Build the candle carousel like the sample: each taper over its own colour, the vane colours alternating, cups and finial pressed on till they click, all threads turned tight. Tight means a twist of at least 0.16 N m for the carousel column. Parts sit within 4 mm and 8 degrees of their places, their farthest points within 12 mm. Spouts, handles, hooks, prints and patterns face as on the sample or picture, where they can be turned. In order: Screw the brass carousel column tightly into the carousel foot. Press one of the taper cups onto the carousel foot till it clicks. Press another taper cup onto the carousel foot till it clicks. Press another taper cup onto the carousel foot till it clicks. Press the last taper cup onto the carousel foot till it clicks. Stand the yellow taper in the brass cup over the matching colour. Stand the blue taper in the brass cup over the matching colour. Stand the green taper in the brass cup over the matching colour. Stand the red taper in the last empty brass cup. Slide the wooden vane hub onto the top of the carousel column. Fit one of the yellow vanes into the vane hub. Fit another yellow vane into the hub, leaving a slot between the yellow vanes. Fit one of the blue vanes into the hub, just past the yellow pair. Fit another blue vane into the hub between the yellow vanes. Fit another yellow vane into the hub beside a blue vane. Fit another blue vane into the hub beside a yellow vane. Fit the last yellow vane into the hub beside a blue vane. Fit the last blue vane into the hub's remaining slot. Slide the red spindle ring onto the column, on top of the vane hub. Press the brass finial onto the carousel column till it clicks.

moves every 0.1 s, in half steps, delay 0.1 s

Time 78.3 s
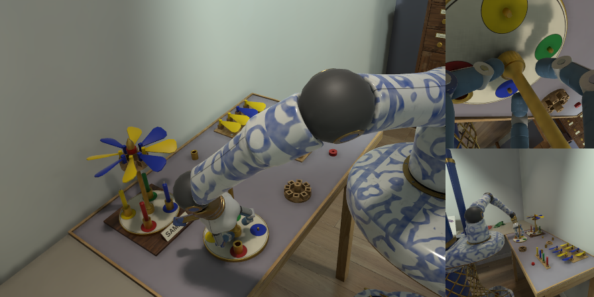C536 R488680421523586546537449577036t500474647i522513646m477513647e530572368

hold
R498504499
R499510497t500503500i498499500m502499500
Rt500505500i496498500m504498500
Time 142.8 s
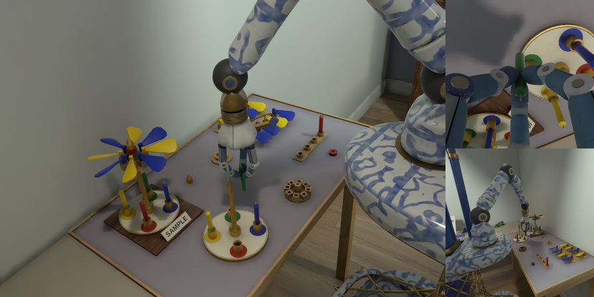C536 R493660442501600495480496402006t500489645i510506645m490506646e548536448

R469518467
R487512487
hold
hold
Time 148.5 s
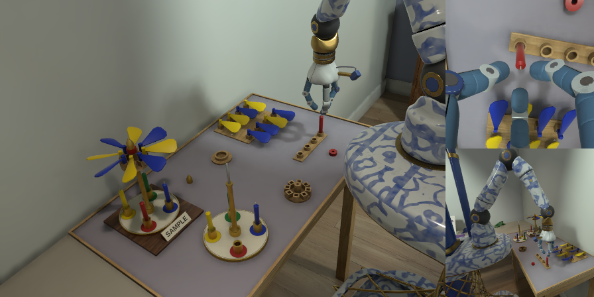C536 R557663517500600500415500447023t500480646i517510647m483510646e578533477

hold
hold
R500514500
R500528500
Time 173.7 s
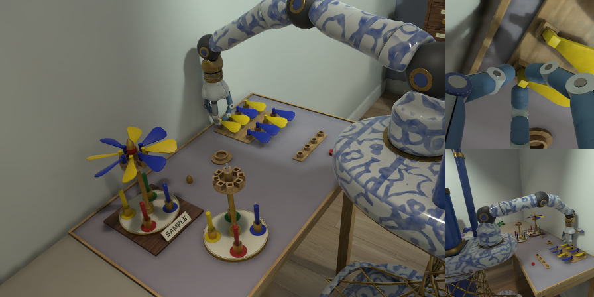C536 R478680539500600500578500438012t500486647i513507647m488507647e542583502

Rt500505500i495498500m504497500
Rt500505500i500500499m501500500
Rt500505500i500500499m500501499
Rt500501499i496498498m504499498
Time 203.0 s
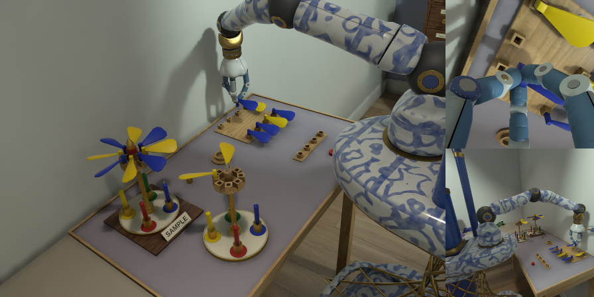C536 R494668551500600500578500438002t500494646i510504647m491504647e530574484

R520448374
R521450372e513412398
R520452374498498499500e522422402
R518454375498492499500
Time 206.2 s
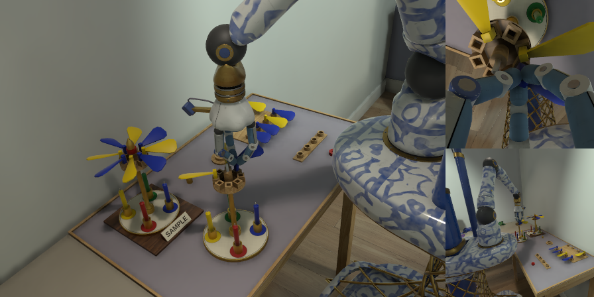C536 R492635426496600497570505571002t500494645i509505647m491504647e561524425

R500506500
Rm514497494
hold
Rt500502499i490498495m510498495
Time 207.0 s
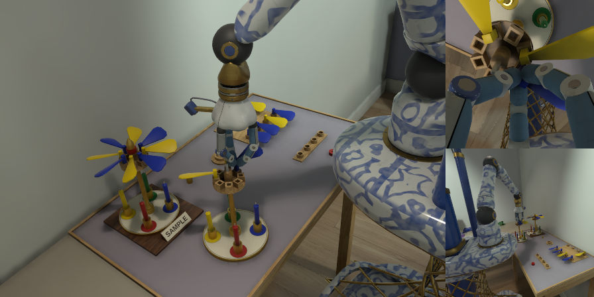C536 R492635427492599492566511574003t500493646i510505647m490504647e562523428

R501498503493494507500t500497500i502502500m498502500
R503498502494500506500t500493500i504503500m496504500
R505496503496502502500t500493501i504503500
R504492505i502502500m498502500
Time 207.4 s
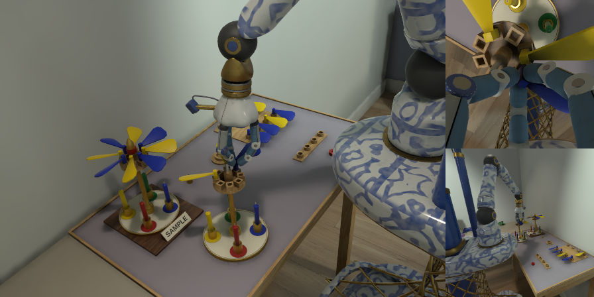C536 R492635427488598486561518577010t500490645i513506647m487506647e563522430

R502482504t500497501
R502474501502500497500t500502501i497499500m503499500
R498480499506500494500t500504501i495498500m505498500
R497490498508500496500t500505500i495497500m505497500
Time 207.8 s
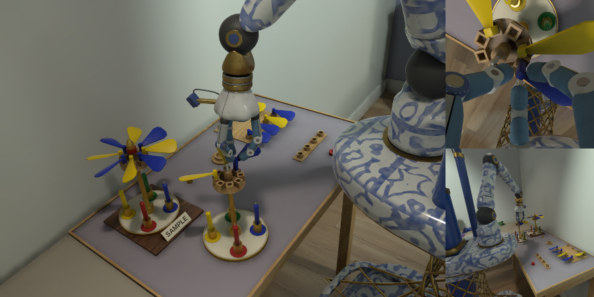C536 R493632428489598486562518576016t500485647i514508647m486508647e565521431

R498500496506500494500t500506500i495497500m505497500
R499504497505500496500t500506500i495497500m505497500
R498512499505500496500t500505500i495497500m505497500
R498520496t500505499i495497499m505497499
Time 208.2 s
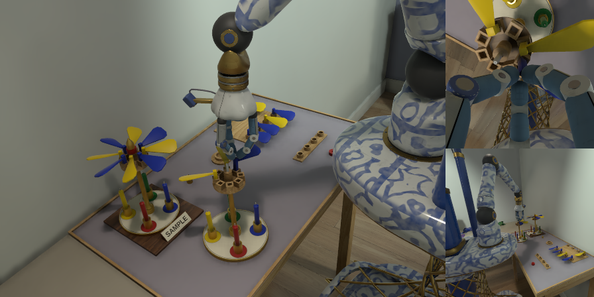C536 R492631427492599491562512577003t500491647i509505647m491505647e564522429

R498532496t500505498i495497497m506497497
R501538496t500506497i494497496m507496496
R501532496i494497497
Rt500508496i491496496m510496495
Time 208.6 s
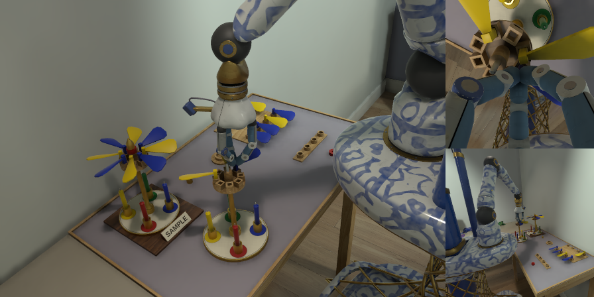C536 R492635427493599492563511577000t500493648i507503646m492503647e561524428

hold
hold
R499502497
R498480499
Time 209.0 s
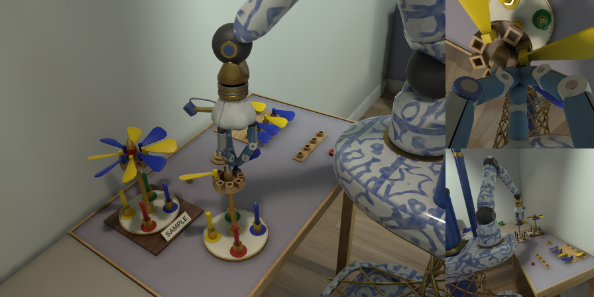C536 R492635427493599492563511577000t500493647i507503646m492503647e561524428

R500462507
R503452521i491495495m510494494
R503466550t500503497i495497496m505497496
R503486582t500495499i503501499m497501499
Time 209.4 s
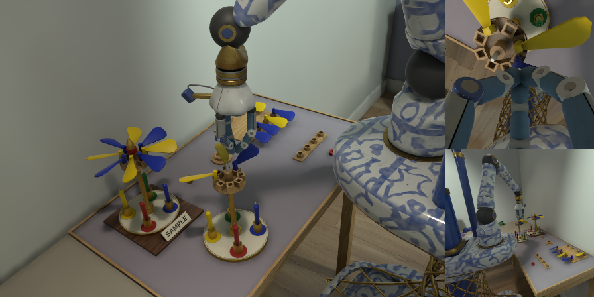C536 R492628430493599492562511577000t500494647i506504647m494504647e565522430

R508504607498504499500t500489500i509505500m492505500
R512522616499512497500t500490500m492505500
R510534618501532496500
R512542616502554494500t500497500
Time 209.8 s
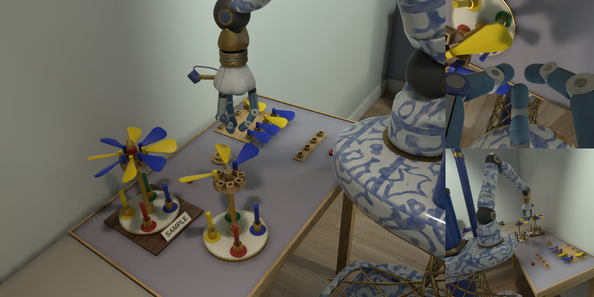C536 R494630453494599491568510572015t500484647i513508646m487508646e563522436

R511546613502566494500
R511550613502572494500e440534518
R510554610503572492500
R510558608503572492500
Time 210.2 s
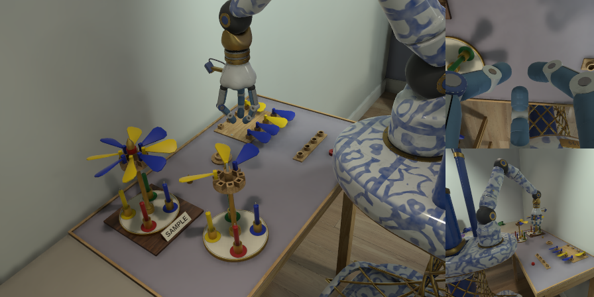C536 R496640478496600494595506531019t500482647i515509647m485509646e552528441

R509560605503572495500
R511564606503572495500
R510568603503572495500
R507572598505570496500
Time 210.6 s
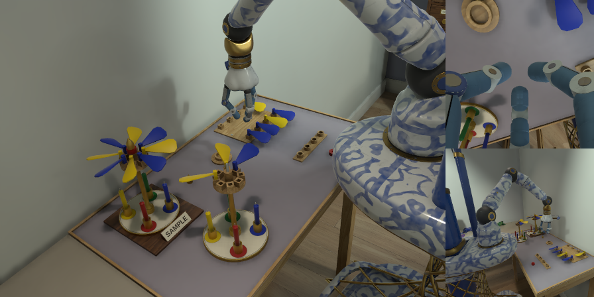C536 R499654501499600497597501478019t500482647i515509647m485509646e538539449

R505574590504562498500
R507572577504548498500
R504558551503528499500
R501540527503512502500
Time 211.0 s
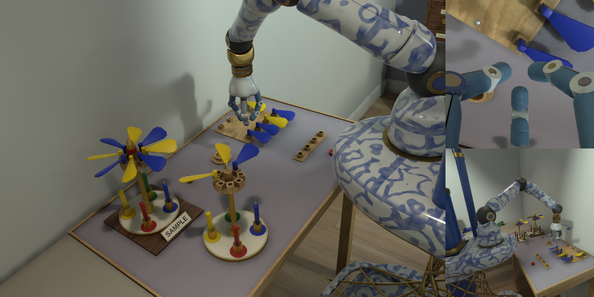C536 R501670520501600499580499440019t500482647i515509647m485509646e527555460

R499520509
R499506502502500501500
hold
hold
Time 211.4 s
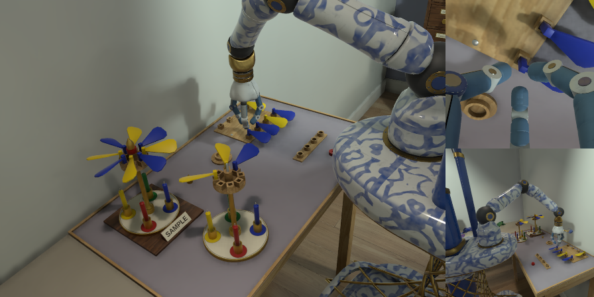C536 R501674522500600500578500438019t500482647i515509647m485509646e526560463

R500498500
hold
R500508500
R500522500
R502530501
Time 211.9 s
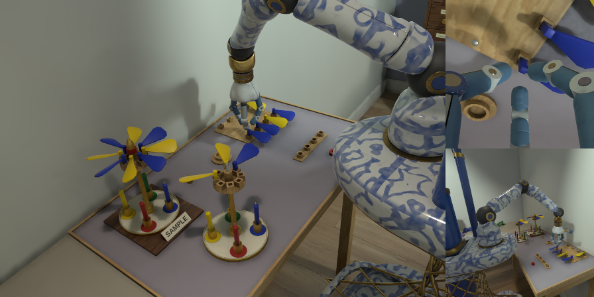C536 R501675522500600500578500438019t500482647i515509647m485509646e526560463

R502528501
R500520500
hold
hold
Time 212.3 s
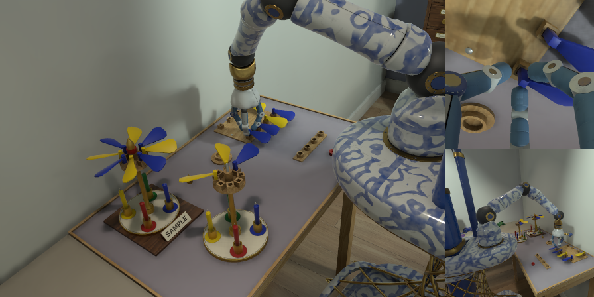C536 R501680522500600500579500438019t500482647i515509647m485509646e524563465

Rt500503500i498499500m502499500
Rt500505500i496498500m504498500
Rt500505500
Rt500505500i496497500m504498500
Rt500505500i496497500m504497500
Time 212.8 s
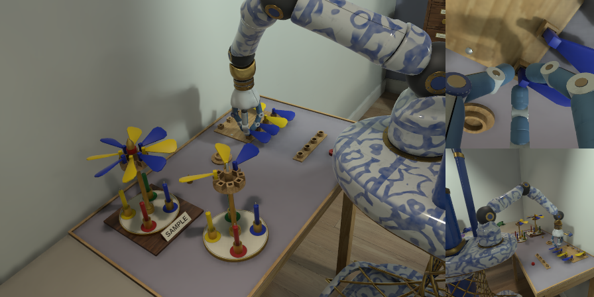C536 R501680522500600500578500438013t500486647i513507647m488507647e524563465

Rt500505500i496497500m504497500
Rt500505500i499500500m500500499
Rt500505500i500501499m500501499
Rt500502499i495498498m505498498
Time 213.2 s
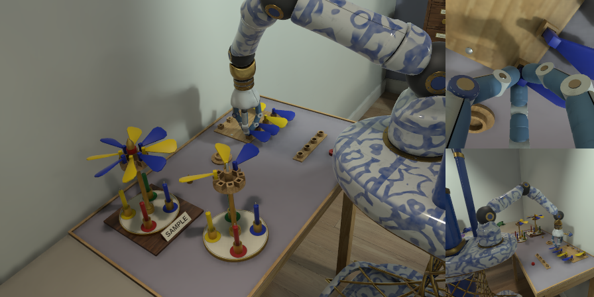C536 R501680522500600500578500438005t500492647i511505647m489505647e524563465

Rt500503497i490495495m510495496
Rt500505496i487493493m513493494
Ri488494494
Ri489496494m511496494
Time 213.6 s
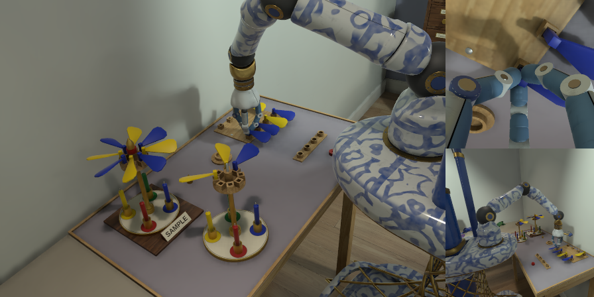C536 R501680522500600500579500438003t500493646i510504647m490504646e524563465

hold
hold
R500480500m511496495
R500462500
R501458498
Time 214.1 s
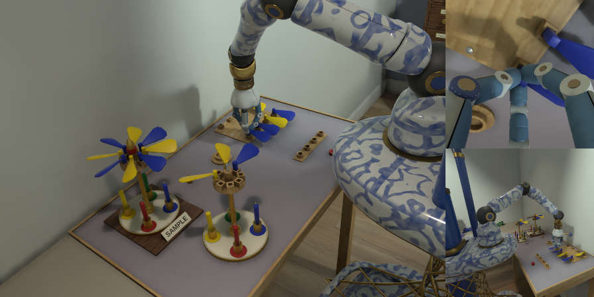C536 R501678522500600500578500438002t500493646i510504646m491504646e525562465

R501460496
R496454481498494499500
R491444463498484499500
R484432441500456500500
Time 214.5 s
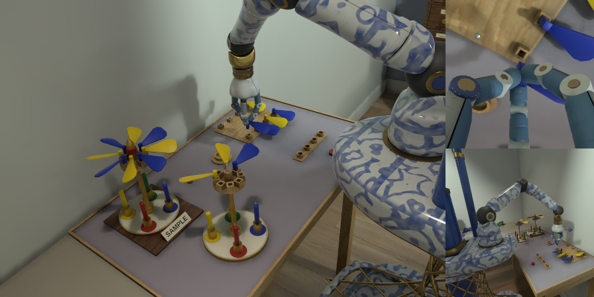C536 R501669520500600500580500439002t500493646i510504646m490504647e527556461

R478424425500430500500
R472424419498412499500
R469428417498404499500
R467432413498400499500i488497494m512497494
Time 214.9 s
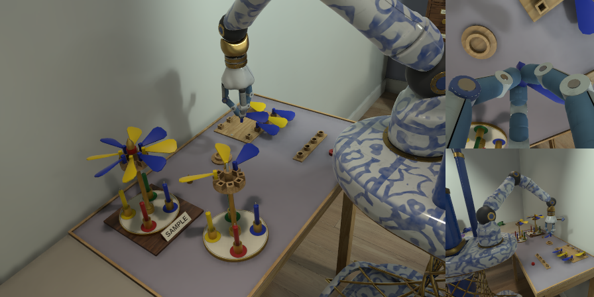C536 R496653505500600500598500482002t500493646i510504646m490504647e535543451

R466436407498398499500
R462442405498398499500
R462446405497400498500
R464448403496398499500
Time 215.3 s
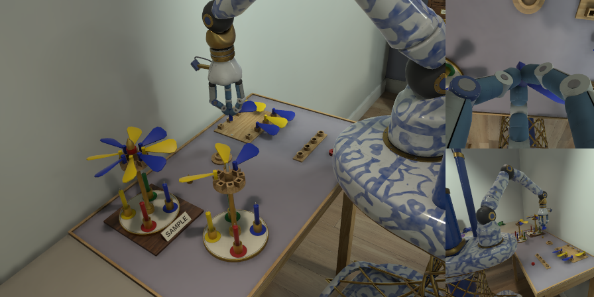C536 R488640486501600500584500555002t500494646i510504646m491504647e543534444

R466452400496398499500
R470456398497400501500
R475460394497400501500
R481464391494398501500
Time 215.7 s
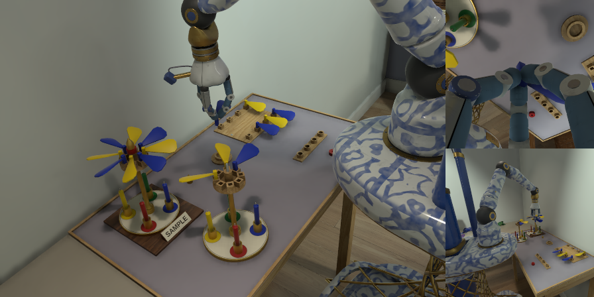C536 R481629464502600499522500597002t500494646i510504646m491504647e549530439

R488472391496400499500
R500480392496406499500
R513492398496416499500
R520514417497436501500
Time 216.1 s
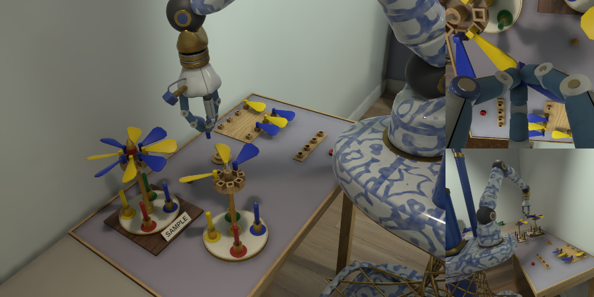C536 R478623440502600499450502587002t500494646i510504646m491504647e552528435

R521532444497460501500
R516540470497482501500i488498495
R509538487497492501500
R502524497
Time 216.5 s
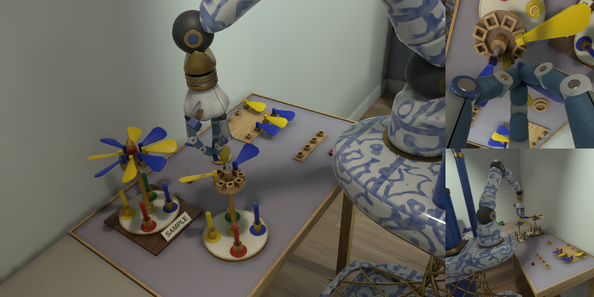C536 R482628426503600498424503565002t500494646i510504647m491504647e553527433

hold
hold
R502498501
hold
R500504500502496501500
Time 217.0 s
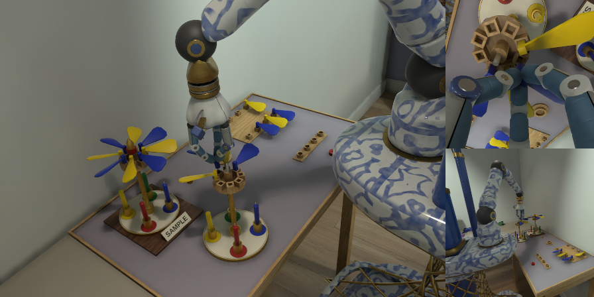C536 R482631426502600497423504564002t500494645i510505647m491505647e552528433

R501508498502494504500
R501508498502494504500t500504498i487497494
R503506499501494503500
R500508500
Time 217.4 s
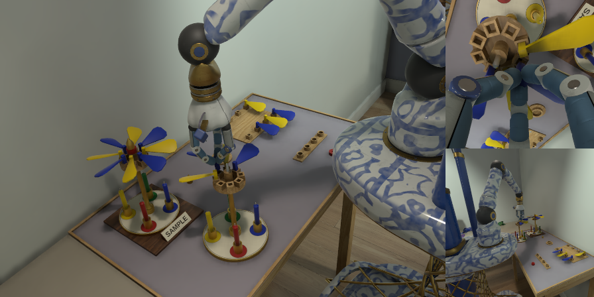C536 R483633426501600499421501562002t500494646i510505647m491505647e552528432

R500510500
R499512502496500495500t500503498
R499514502494500491500m513497493
R499510502494500494500
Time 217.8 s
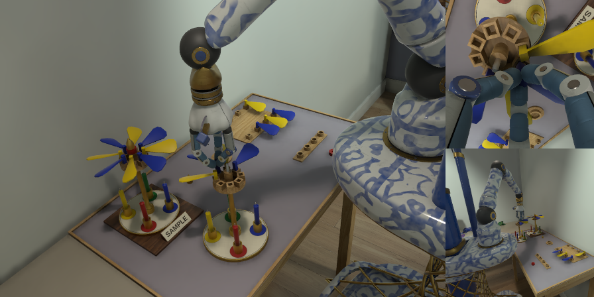C536 R483635426502600498420503560002t500494646i510505647m491504647e551529433

hold
hold
hold
R500500500498500496500t500502499i490498495m509498495
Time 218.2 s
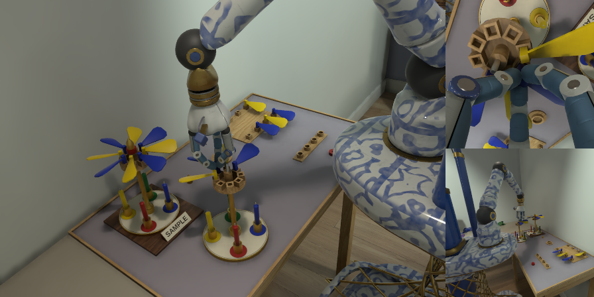C536 R483636426504600495420506560002t500494645i510505647m491504646e549530434

R500498500496500492500t500501500i497499499m503499499
R499500502492500490500t500499500i501500500m499500500
R499500502492500490500t500499500i501501500m499501500
R498500503493500488500t500498500i502501500m499501500
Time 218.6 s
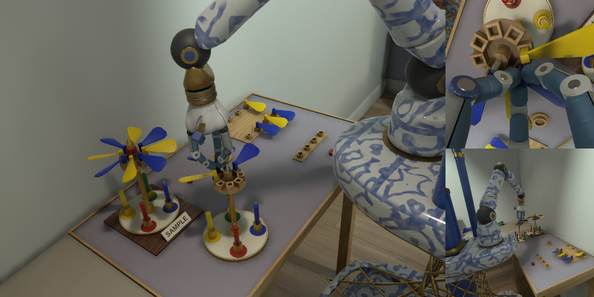C536 R482635426508599493421510560003t500493646i510505647m490505647e547531435

R496498502494500491500t500497500i502502500m498502500e484512499
R495496504496500495500t500494500i504503500m496503500
R495492504t500494500
R498482503502500501500t500495501i502502500m498502500
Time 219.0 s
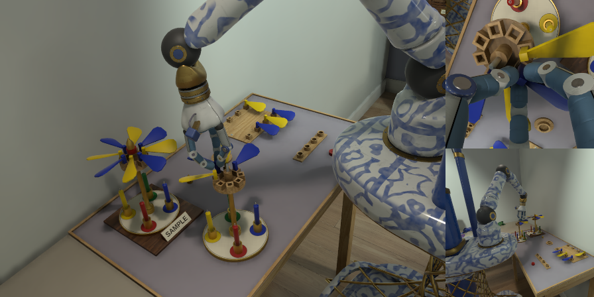C536 R482635426515598488422519559010t500489646i513506647m488506647e544533435

R500476500502500504500t500502501i495498499m503499500
R502482497504500505500m505498500
R504492498506500506500t500505500
R503500499506500506500t500505500i495498500m505497500
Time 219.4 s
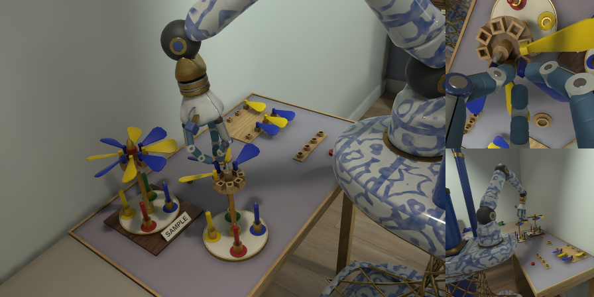C536 R482631426513599490421516559011t500488647i512506647m488507647e546532435

R503504499506500506500t500505500i496498500m505497500
R502510497t500505500i496498500m505497500
R505518496t500504500i496497500m505497500
R504530498502500501500t500504498i495497498m505497497
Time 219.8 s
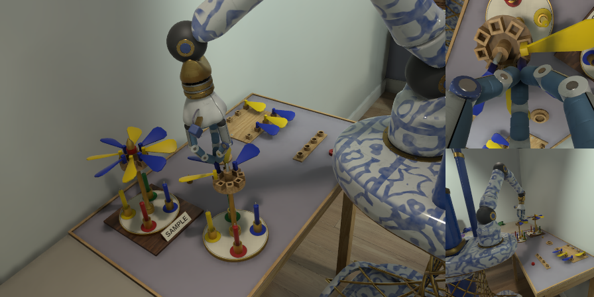C536 R482632426509599493421511560001t500493647i508505647m492504647e548530433

R504538498t500504497i495497497m506497496
R504530498
R503522499t500506497i493498497m508498497
Rt500507497i491497496m509497496
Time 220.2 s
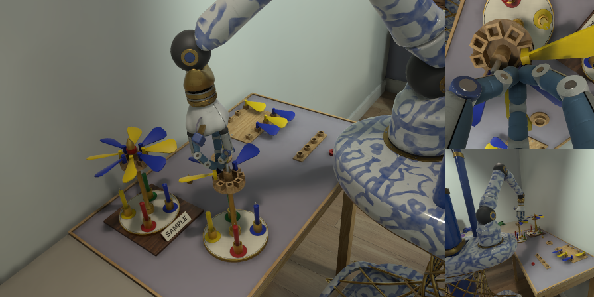C536 R483636426508600494420510560000t500492647i508503646m492502646e547531433

hold
R503516499
R503498499
R502478501
R501464510
